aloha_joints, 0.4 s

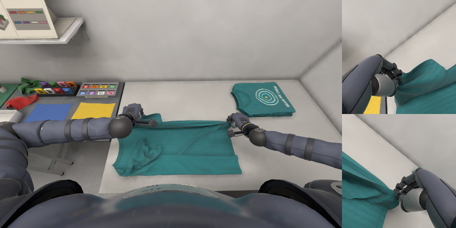R joints 36 73 -85 112 -17 -39 102, 456 -340 890, 25 1 -97, 97 1 25, 0, tips 16 53 118, 22 61 126, 3 54 124, -12 51 122, -28 53 109. L joints 52 50 -88 133 6 -85 90, 436 153 993, 18 1 -98, -98 -5 -18, 0, tips 15 -56 117, 23 -59 126, 3 -57 125, -13 -51 122, -27 -53 110. Torso joints 836. Base. Head 0 58. Camera 119 0 1533, 53 0 -85, 0 -100 0
[0.903, 0.879, -1.542, 2.323, 0.101, -1.482, 1.570, 0.00, 0.015, -0.056, 0.117, 0.023, -0.059, 0.126, 0.003, -0.057, 0.125, -0.013, -0.051, 0.122, -0.027, -0.053, 0.110, 0.625, 1.276, -1.487, 1.951, -0.303, -0.680, 1.776, 0.00, 0.016, 0.053, 0.118, 0.022, 0.061, 0.126, 0.003, 0.054, 0.124, -0.012, 0.051, 0.122, -0.028, 0.053, 0.109, 0.836, 0.000, 0.000, 0.000, -0.001, 1.013]

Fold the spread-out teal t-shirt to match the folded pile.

[0.801, 0.939, -1.619, 2.397, -0.122, -1.428, 1.591, 0.00, 0.021, -0.078, 0.103, 0.020, -0.034, 0.114, 0.005, -0.044, 0.119, -0.013, -0.051, 0.122, -0.027, -0.053, 0.110, 0.526, 1.285, -1.468, 1.963, -0.518, -0.726, 1.931, 0.00, 0.021, 0.077, 0.103, 0.019, 0.033, 0.114, 0.005, 0.043, 0.119, -0.012, 0.050, 0.122, -0.028, 0.053, 0.109, 0.836, 0.000, 0.000, 0.000, -0.001, 1.011]
